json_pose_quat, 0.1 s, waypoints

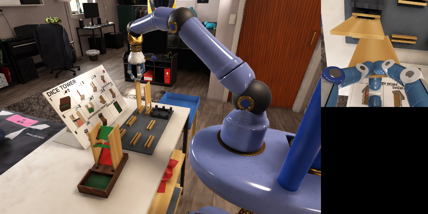R 588 -273 227, 1 1 -100, 38 92 1, 1, tips 0 -8 145, 6 1 145, -10 7 147. Base. Camera 146 595 594, 30 -82 -49, -94 -34 0
{"arm": {"position": [0.588, -0.273, 0.227], "rotation": [0.002, 0.194, 0.981, 0.004], "gripper": 0.001, "thumb": [0.000, -0.008, 0.145], "index": [0.006, 0.001, 0.145], "middle": [-0.010, 0.007, 0.147]}, "base": [0.000, 0.000, 0.000]}

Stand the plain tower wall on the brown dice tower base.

{"arm": {"position": [0.583, -0.250, 0.231], "rotation": [0.001, 0.154, 0.988, 0.003], "gripper": 0.010, "thumb": [0.000, 0.007, 0.137], "index": [-0.014, -0.008, 0.130], "middle": [0.014, -0.008, 0.130]}}
